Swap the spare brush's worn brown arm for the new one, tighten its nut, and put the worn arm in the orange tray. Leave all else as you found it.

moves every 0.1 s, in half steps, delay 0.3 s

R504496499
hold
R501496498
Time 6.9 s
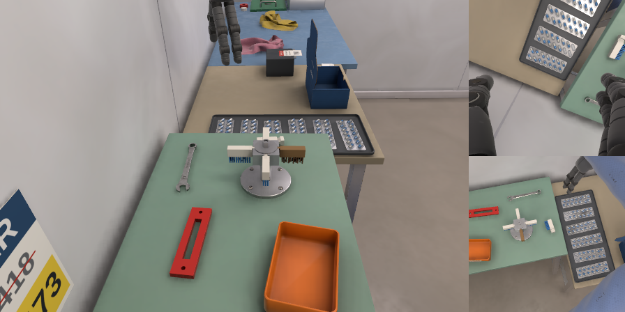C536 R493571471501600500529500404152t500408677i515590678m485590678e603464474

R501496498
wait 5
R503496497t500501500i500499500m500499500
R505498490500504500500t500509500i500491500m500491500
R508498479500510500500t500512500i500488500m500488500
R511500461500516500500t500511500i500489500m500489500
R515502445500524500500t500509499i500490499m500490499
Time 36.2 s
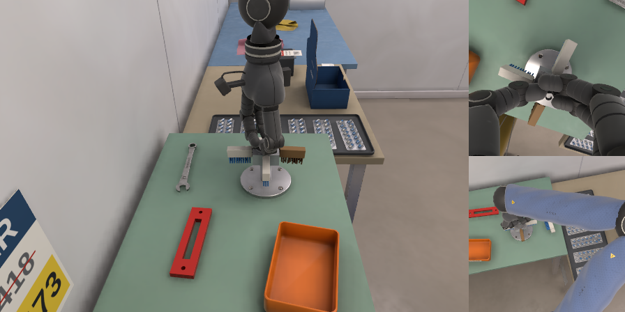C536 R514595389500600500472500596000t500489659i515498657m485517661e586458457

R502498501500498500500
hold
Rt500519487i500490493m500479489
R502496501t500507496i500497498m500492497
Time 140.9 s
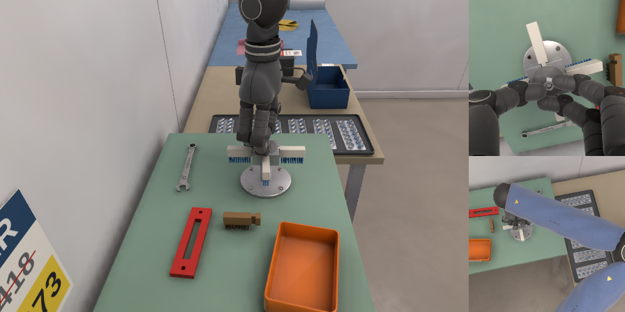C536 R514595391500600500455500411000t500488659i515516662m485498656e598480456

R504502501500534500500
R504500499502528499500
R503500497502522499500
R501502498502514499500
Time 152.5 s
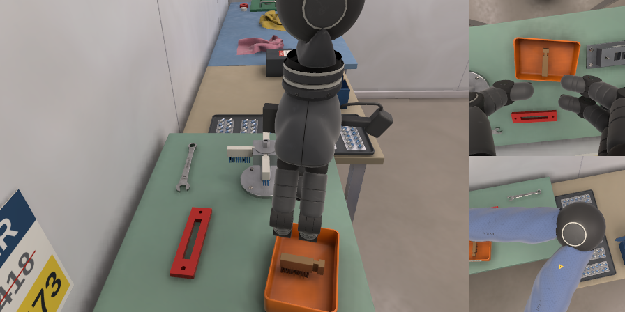C536 R523583332500600499475499403034t500471659i515527660m485527660e578461423

hold
hold
hold
hold
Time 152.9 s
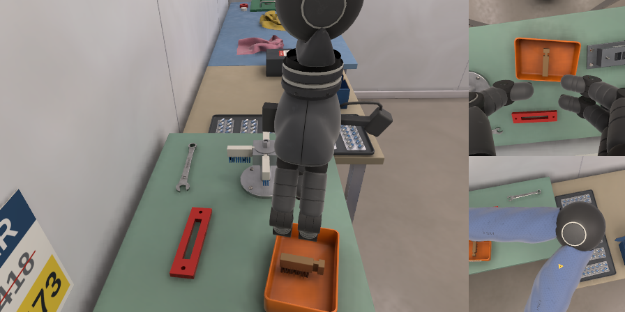C536 R523583333500600500475500403034t500471659i515527660m485527660e578461423

hold
hold
hold
hold
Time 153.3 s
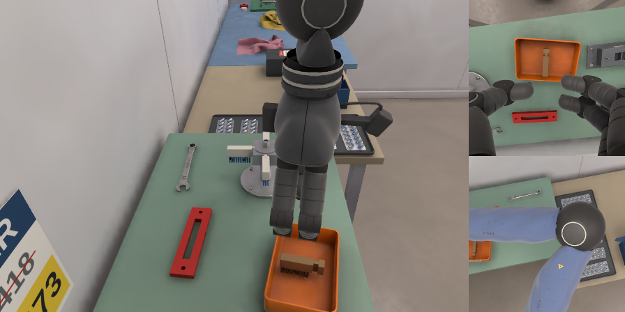C536 R523583333500600500475500403034t500471659i515527660m485527660e578461423

done
